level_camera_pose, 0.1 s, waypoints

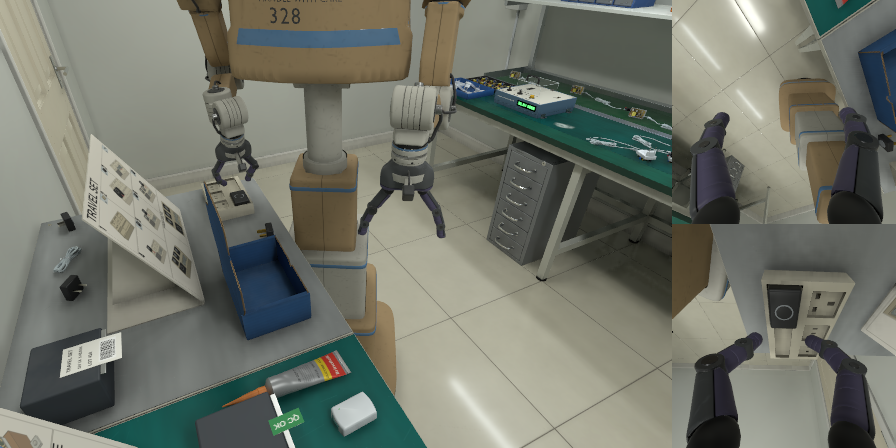R -290 533 1014, -16 93 34, -91 0 -41, 50, tips 0 -34 146, 0 33 147. L 119 443 629, 0 100 0, -100 0 9, 126, tips 0 75 146, 0 -74 147. Base. Camera 1480, -1 56 83, 100 1 0
R427633504484593534409500459050t500500500i500500500 L530611407500600500400500509126t500500500i500500500 B500500500

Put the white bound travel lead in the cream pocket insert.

R426633504484593534409500459041t500505500i500495500
